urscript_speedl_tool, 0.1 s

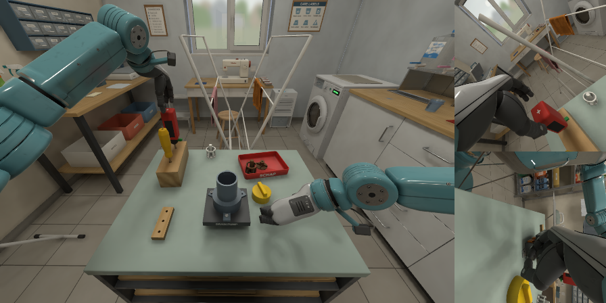R 112 381 263, -25 79 56, -92 -1 -39, 0, tips 18 36 106, 19 54 108, 6 44 68. L -201 177 525, -1 100 5, 6 5 -100, 64, tips 15 -7 125, 24 -87 126, 6 -86 126. Base. Head 0 35. Camera 1284, 0 57 82, 100 0 0

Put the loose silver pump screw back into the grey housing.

speedl(in_tool([-0.060, 0.024, -0.038, 0.05, 0.44, 0.54]), a=5) # right
rq_move(254) # right
set_thumb([0.000, 0.000, 0.000]) # right
set_index([0.000, 0.000, 0.000]) # right
set_middle([0.000, 0.000, 0.000]) # right
speedl(in_tool([0.000, 0.000, 0.000, 0.00, 0.00, 0.00]), a=5) # left
rq_move(84) # left
set_thumb([0.000, 0.000, 0.000]) # left
set_index([0.000, 0.000, 0.000]) # left
set_middle([0.000, 0.000, 0.000]) # left
set_base([0.000, 0.000, 0.00])
set_head([0.00, 0.00])
